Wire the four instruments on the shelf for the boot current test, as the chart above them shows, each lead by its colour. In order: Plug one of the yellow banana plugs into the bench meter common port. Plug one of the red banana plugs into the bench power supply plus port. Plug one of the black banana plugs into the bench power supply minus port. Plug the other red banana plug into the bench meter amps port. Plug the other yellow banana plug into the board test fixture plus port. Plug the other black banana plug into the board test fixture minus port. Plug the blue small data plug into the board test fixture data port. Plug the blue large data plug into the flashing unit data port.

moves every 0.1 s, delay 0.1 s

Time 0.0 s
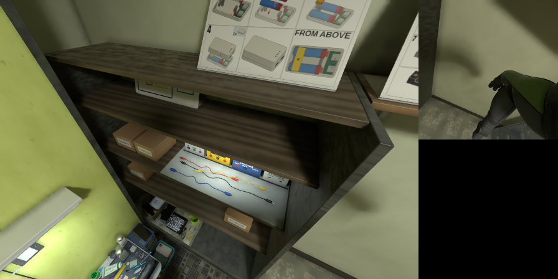C540 R666629268500600500556500583096t515488623i521606624m504606625r487607622e618530210 E534540

hold
R495501498502502502500
R489503496504504504500
R482505493507506507500
R476508490509509510500
R473509490510510511500
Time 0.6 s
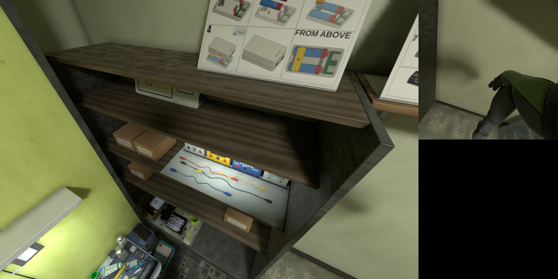C540 R660631266492599508562499578096t515488623i521606624m504606625r487607622e618531204 E534540

R473509492510510511500
R474509493510510511500
R474509494510510511500
R474509495510510511500
R474509495510511511500
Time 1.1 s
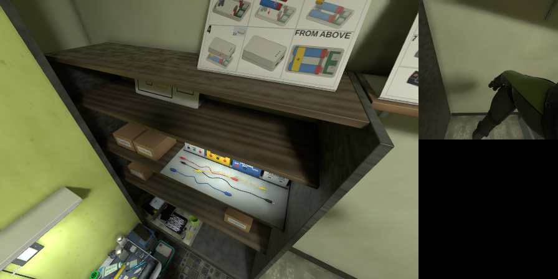C540 R645636262476592530577499564096t515488623i521606624m504606625r487607622e617540186 E534540

R474509496510511511500
R474509497509510511500
R474509498509510511500
R475509498509511512500
R475509498509511512500
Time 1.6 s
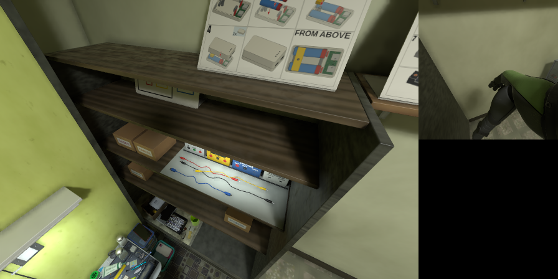C540 R630641262466579552588506548096t515488623i521606624m504606625r487607622e612554171 E534540

R474508498508511511500
R474508499508511511500
R475508499508511512500
R476508499508511512500
R475507499507511512500
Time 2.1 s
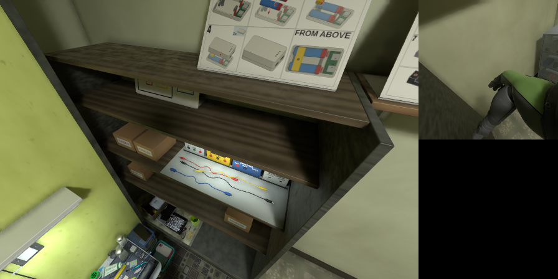C540 R616644262464561570593520530096t515488623i521606624m504606625r487607622e603572159 E534540

R475506499506511512500
R476505499506511512500
R476505499507512512500
R476505498506512512500
R476505498506511512500
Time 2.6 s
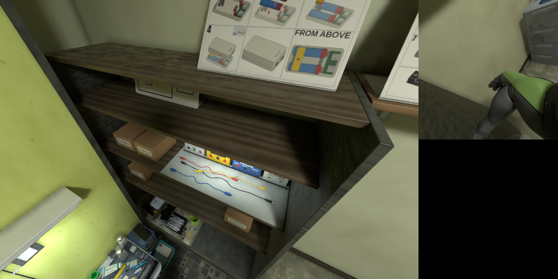C540 R603647262470543585591539513096t515488623i521606624m504606625r487607622e588589151 E534540

R477504498506511512500
R478503498505512513500
R478502497505512513500
R478502497505512512500
R478502497505512512500
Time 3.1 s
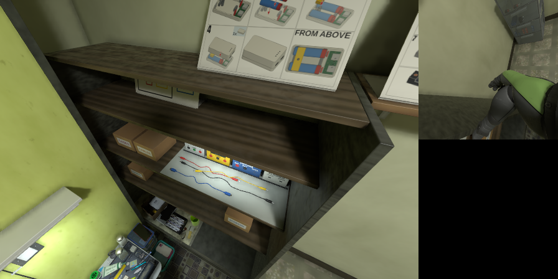C540 R590648261483527595579561497096t515488623i521606624m504606625r487607622e564604146 E534540

R478501496505512512500
R479500496504512512500e460512499
R482500496503510511500
R488500497502508508500
R493499498502505505500
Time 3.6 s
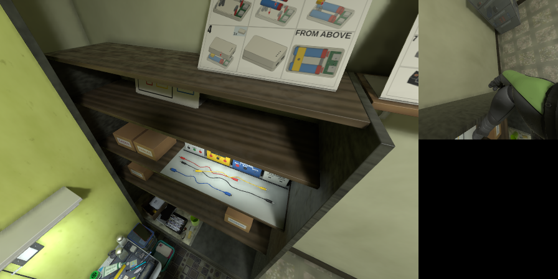C540 R581648259499518598564576487096t515488623i521606624m504606625r487607622e544611146 E534540

hold
hold
hold
hold
Ri499500500m500491500r500498500
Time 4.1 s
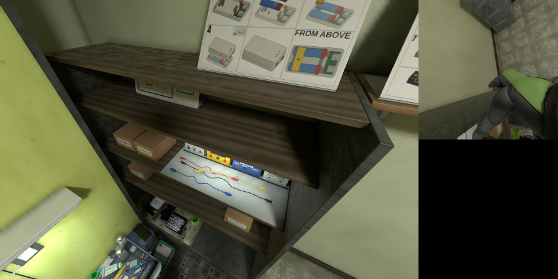C540 R580648259500517599562577487096t515488623i521606624m504606625r487607622e542611146 E534540

Ri497500500m500470494r500475500
Ri495500500m501447474r501445484
Ri495500500m502449453r502440459
Rm502469457r503461446
Rr502488463
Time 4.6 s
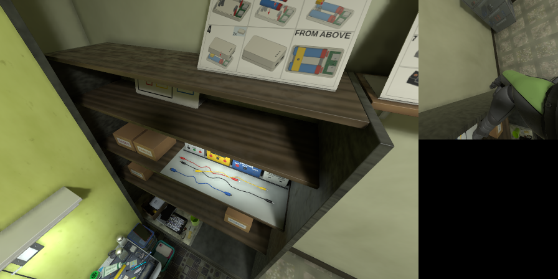C540 R580648259500517599562577487072t515488623i516605624m506545583r489541584e542611146 E534540

Rr501498483
Rm500500497r500500495
Rm500500499
hold
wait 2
B500500502
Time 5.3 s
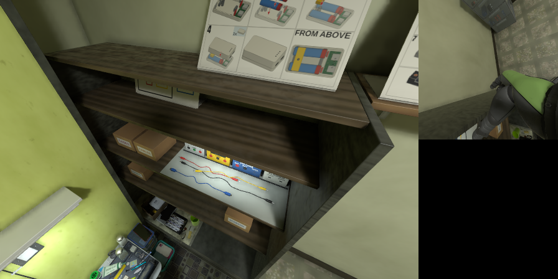C540 R580648259500517599562577487072t515488623i515605624m506544575r490540566e542611146 E534540

B500500506
B500500512
B500500518
B500500524
B500500529
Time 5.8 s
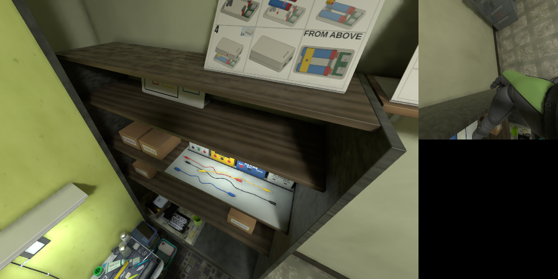C540 R580648259500517599562577487072t515488623i515605624m506544575r490540566e541611146 E534540

B500500534
B500500539
B500500544
B500500549
B500500553
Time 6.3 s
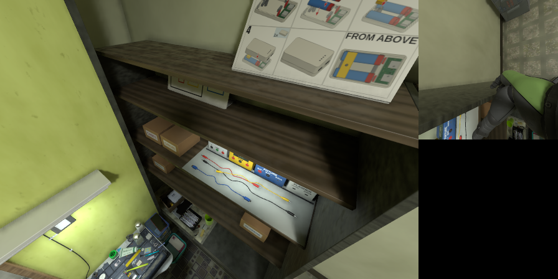C540 R580648259500517599562577487072t515488623i515605624m506544575r490540566e542611146 E534540

B500500557
B500500561
B500500566
B500500569
B500500572
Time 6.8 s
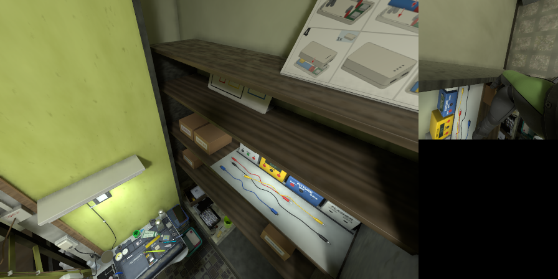C540 R580648259500517599562577487072t515488623i515605624m506544575r490540566e540611145 E534540

B500500575
B500500577
B500500580
B500500582
B500500583
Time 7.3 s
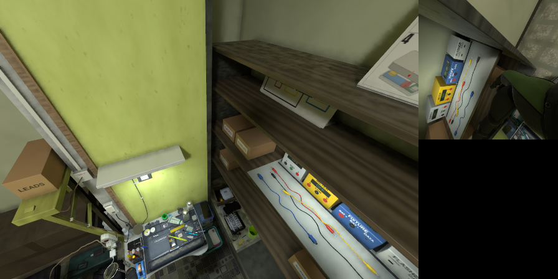C540 R580648259500517599562577487072t515488623i515605624m506544575r490540566e540611145 E534540

B500500584
B500500585
B500500585
B500500586
B500500585
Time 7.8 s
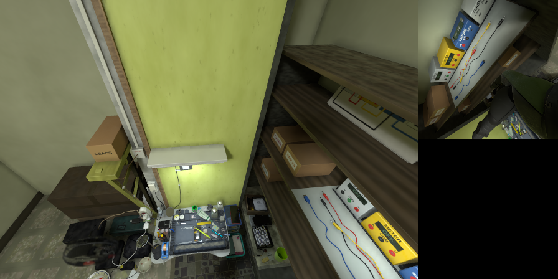C540 R580648259500517599562577487072t515488623i515605624m506544575r490540566e539611145 E534540

B500500584
B500500583
B500500582
B500500580
B500500578
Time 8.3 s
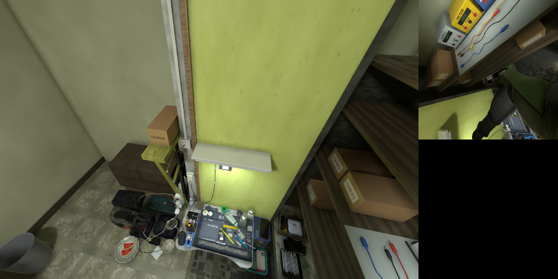C540 R580648259500517599562577487072t515488623i515605624m506544575r490540566e540611145 E534540

B500500575
B500500572
B500500569
B500500564
B500500561
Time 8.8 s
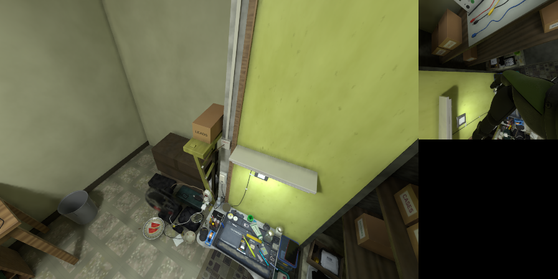C540 R580648259500517599562577487072t515488623i515605624m506544575r490540566e540611145 E534540

B500500558
B500500553
B500500548
B500500543
B500500539
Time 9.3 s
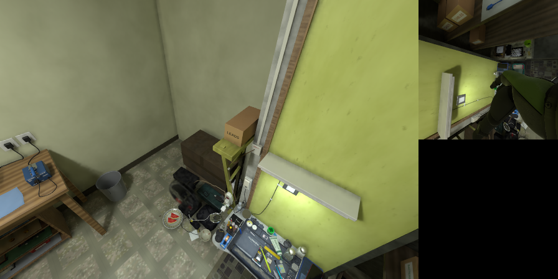C540 R580648259500517599562577487072t515488623i515605624m506544575r490540566e541611145 E534540

B500500534
B500500529
B500500523
B500500517
B500500511
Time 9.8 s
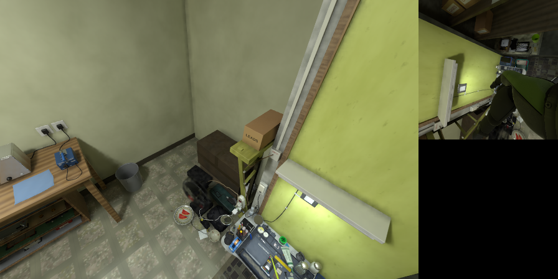C540 R580648259500517599562577487072t515488623i515605624m506544575r490540566e541611146 E534540

B500500506
B503500502
R500500500 B512500500
B526500500
B539500500
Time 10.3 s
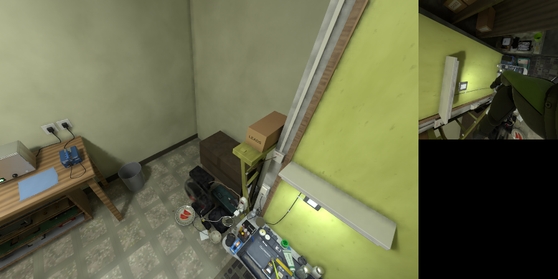C540 R581648260500517599562577487072t515488623i515605624m506544575r490540566e542611147 E534540

B549500500
B556500500
B560500500
B561500500
B559500500
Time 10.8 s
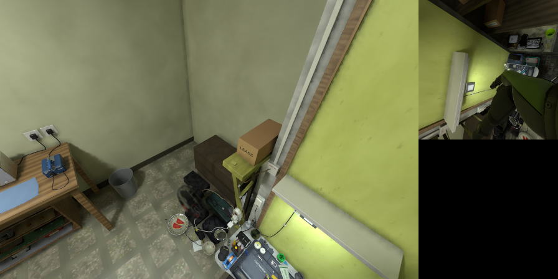C540 R580648259500517599562577487072t515488623i515605624m506544575r490540566e540611144 E534540

B553500500
B545500500
B534500500
B521500500
B508500499
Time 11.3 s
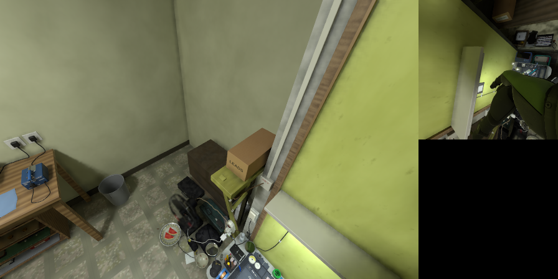C540 R580649258500517598562577487072t515488623i515605624m506544575r490540566e540611144 E534540

B501500493
B499500481
B499500467
B500500456
B500500446
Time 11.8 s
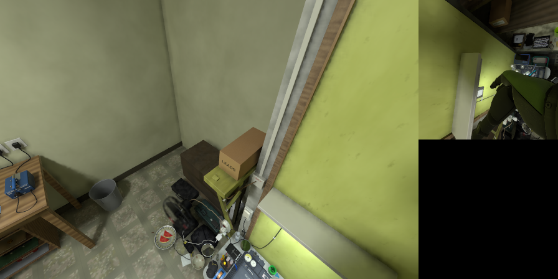C540 R580648259500517599562577487072t515488623i515605624m506544575r490540566e543611147 E534540

B500500438
R500500499500500500500 B500500431
B500500427
B500500425
B500500425
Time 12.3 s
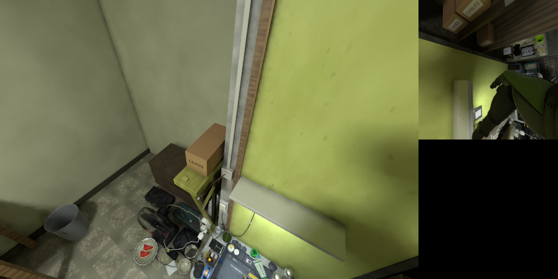C540 R580648259500517599562577487072t515488623i515605624m506544575r490540566e544611148 E534540

B500500427
B500500432
B500500439
B500500447
B500500457
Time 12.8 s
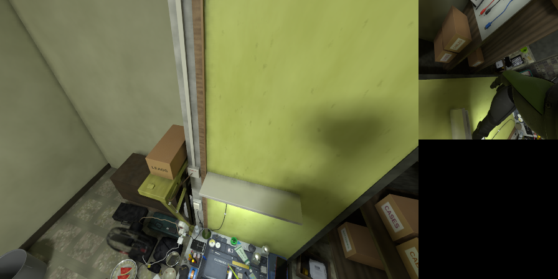C540 R580648259500517599562577487072t515488623i515605624m506544575r490540566e544611148 E534540

B500500469
B500500482
hold
R499499501
hold
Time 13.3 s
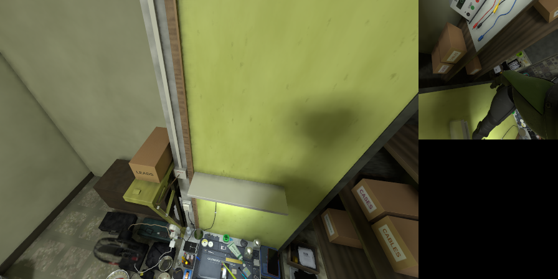C540 R580648259500517599562577487072t515488623i515605624m506544575r490540566e542611146 E534540

hold
hold
hold
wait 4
R500505500e500505500
R500513500e500513500
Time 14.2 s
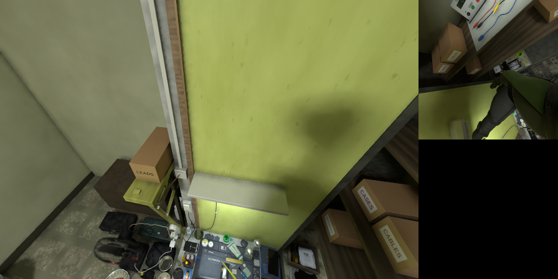C540 R580648259500517599562577487072t515488623i515605624m506544575r490540566e542612146 E534540

R500520500e498520501
R500524501e495523502
R500525501e496524502
R500522500e500522500
R500515500e505518498
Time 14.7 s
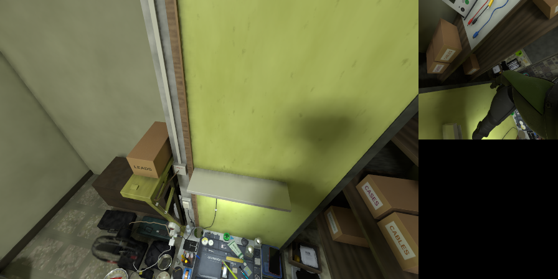C540 R580649259500517599562577487072t515488623i515605624m506544575r490540566e541613147 E534540

R500507500e504510499
hold
hold
hold
hold
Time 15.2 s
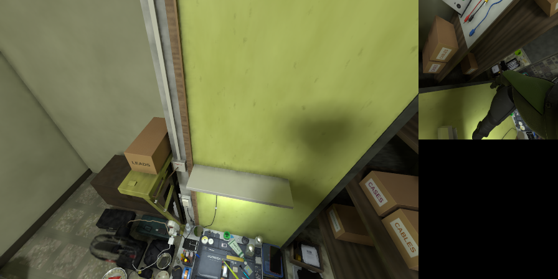C540 R580648259500517599562577487072t515488623i515605624m506544575r490540566e542611146 E534540

hold
hold
hold
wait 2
E492500
E472501
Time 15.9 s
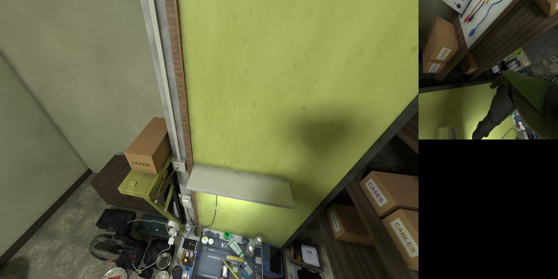C540 R580648259500517599562577487072t515488623i515605624m506544575r490540566e542611146 E534540

E445503
E415504
E387506
E364507
E348507
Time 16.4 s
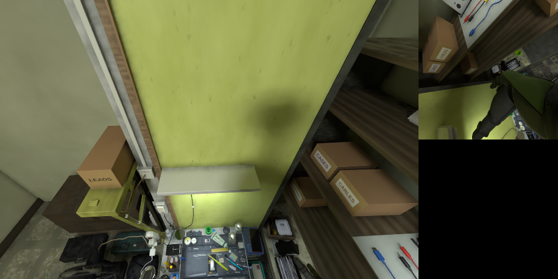C541 R567648283469517593563577507072t515488623i515605624m506544575r490540566e566611164 E516541

E339508
E338508
E344508
E358507
E379506
